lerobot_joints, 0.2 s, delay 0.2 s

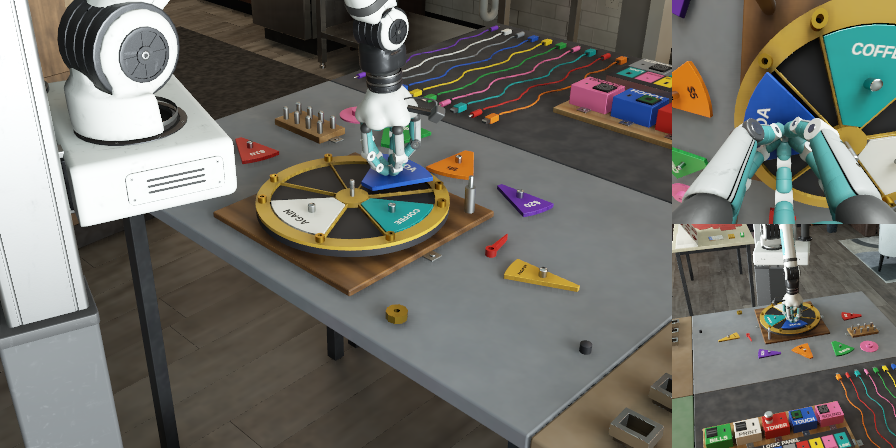R joints -17 35 117 -1 22 -138, 519 141 71, 9 2 -100, -91 41 -7, 7, tips 0 -11 146, 11 -4 146, 7 10 146, -7 10 146, -10 -4 146. Torso joints 733. Base. Camera -122 -1047 725, 36 79 -50, 91 -42 -2
{"j1.pos": -17.1, "j2.pos": 35.5, "j3.pos": 117.5, "j4.pos": -1.0, "j5.pos": 21.6, "j6.pos": -137.6, "grip.pos": 5, "thumb_x.pos": 0.0, "thumb_y.pos": -10.8, "thumb_z.pos": 146.1, "index_x.pos": 11.3, "index_y.pos": -3.8, "index_z.pos": 145.7, "middle_x.pos": 7.3, "middle_y.pos": 10.1, "middle_z.pos": 145.8, "ring_x.pos": -6.9, "ring_y.pos": 9.5, "ring_z.pos": 146.0, "little_x.pos": -10.2, "little_y.pos": -3.5, "little_z.pos": 146.1, "t1.pos": 733.1, "forward.pos": 0.0, "left.pos": 0.0, "turn_left.pos": 0.0}

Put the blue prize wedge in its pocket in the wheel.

{"j1.pos": -17.1, "j2.pos": 36.7, "j3.pos": 117.4, "j4.pos": -0.5, "j5.pos": 20.5, "j6.pos": -137.6, "grip.pos": 0, "thumb_x.pos": 0.0, "thumb_y.pos": -0.3, "thumb_z.pos": 140.1, "index_x.pos": -2.6, "index_y.pos": 0.8, "index_z.pos": 137.2, "middle_x.pos": -1.9, "middle_y.pos": -2.6, "middle_z.pos": 136.5, "ring_x.pos": 2.2, "ring_y.pos": -3.2, "ring_z.pos": 136.4, "little_x.pos": 4.7, "little_y.pos": 1.4, "little_z.pos": 136.7, "t1.pos": 733.2, "forward.pos": 0.0, "left.pos": 0.0, "turn_left.pos": 0.0}
